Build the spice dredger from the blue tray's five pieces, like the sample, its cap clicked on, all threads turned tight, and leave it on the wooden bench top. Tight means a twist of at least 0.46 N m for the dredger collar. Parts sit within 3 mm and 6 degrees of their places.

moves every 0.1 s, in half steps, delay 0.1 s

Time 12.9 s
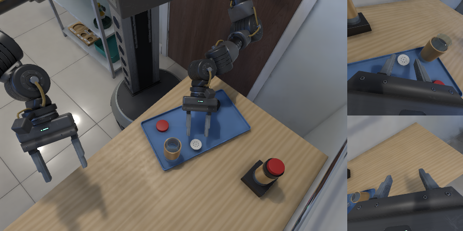C560 R445642289533564431409500458072e367604362 L530683334498557418400500502050e580659438

L500536471
L499532479
L499524489
L501512498
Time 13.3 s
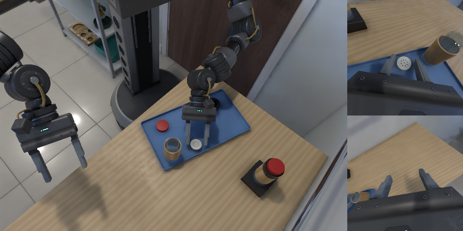C560 R445642289532564431409500458072e367604362 L530689329498557418400500502050e577658436

hold
hold
L500500500500500500473
hold
hold
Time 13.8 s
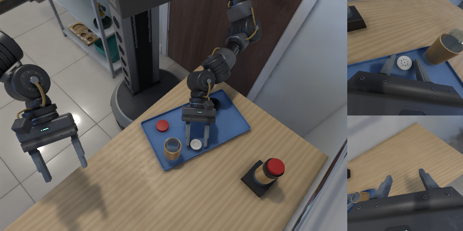C560 R445642289533564431409500458072e367604362 L530690328498557418400500502050e577658436

hold
hold
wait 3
L500486500500504500500
L498470501500508500500
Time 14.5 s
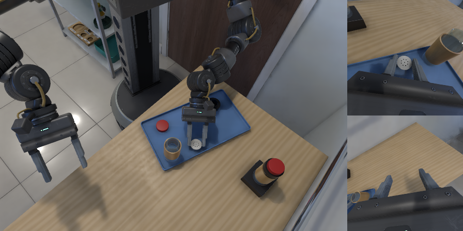C560 R445642289533564431409500458072e367604362 L530690328498557418400500502038e577657436

L498440501500516500500
L495416503500524500500
L491396502500532500500e515470483
L482398504500534500500
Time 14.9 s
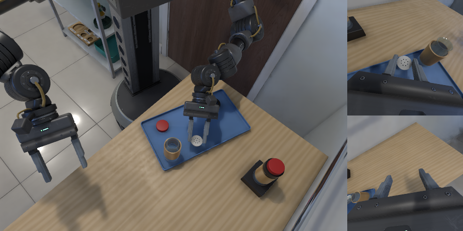C560 R445642289533564431409500458072e367604362 L529678329488557419401500514038e580654434

L457414507500534500500
L435442511500530500500
L428466514502526501500
L439482510502518501500
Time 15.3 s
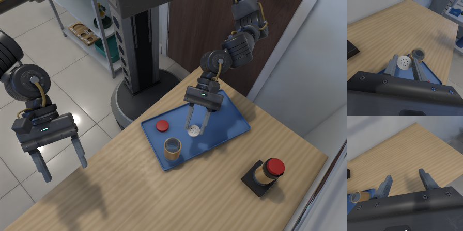C560 R445642289532564431409500458072e367604362 L520663330472557423406500535038e578648429

L463492507500510500500
L478496504
hold
hold
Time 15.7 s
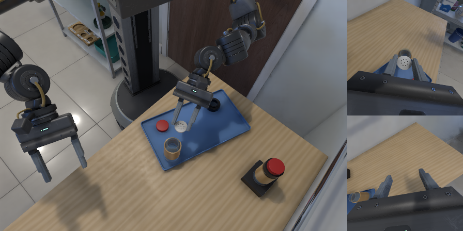C560 R445642289533564431409500458072e367604362 L513662331467557425409500540038e576647427

hold
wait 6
L494500490
L488502476
L479504457
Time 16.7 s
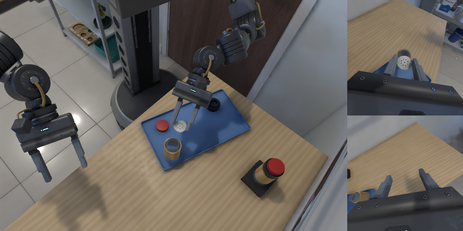C560 R446642289533564431409500458072e367604362 L513662330467557425409500540038e575646426

L475506446
L478510452
L487512472
L495514488
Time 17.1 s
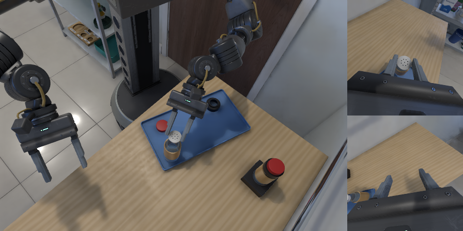C560 R445642289532564431409500458072e367604362 L509663322467557425409500541038e570643422

L499514498
L500514500
L499512502
L500510500
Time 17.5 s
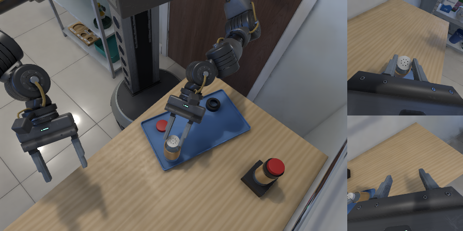C560 R446642289533564431409500458072e367604362 L508666320467557425409500540038e569643422

L500508500500500500520
hold
hold
hold
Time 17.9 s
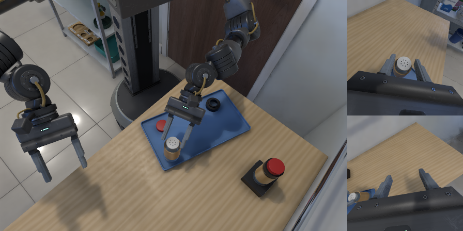C560 R445642289533564431409500458072e367604362 L508667320467557425409500540057e569644422

hold
hold
L505498512500498500500
L514496525500496500500e512520516
L528496549502492501500
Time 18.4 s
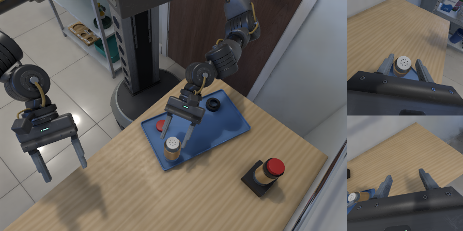C560 R445642289533564431409500458072e367604362 L509667322468557425408500539058e570645423

L542498567502488501507
L554508583504484499500
L561520587504482499500
L567528589504480499500
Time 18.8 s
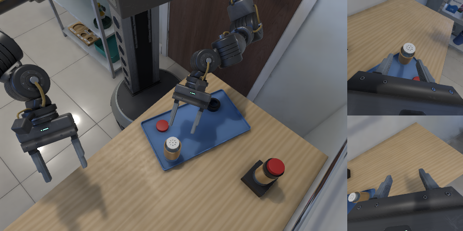C560 R445642289533564431409500458072e367604362 L518668337475559423405500530065e578653432

L570534587504482499500e545550572
L570534587504482499500e542548574
L570534587504482499500e540544575
L569534589504480499500
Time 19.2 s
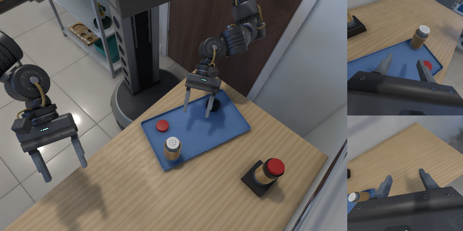C560 R445642289533564431409500458072e367604362 L531674353485560422402499519065e586662446

L570534587504482499500
L566534584504482499500
L561532579502484499500
L547526563502486499500
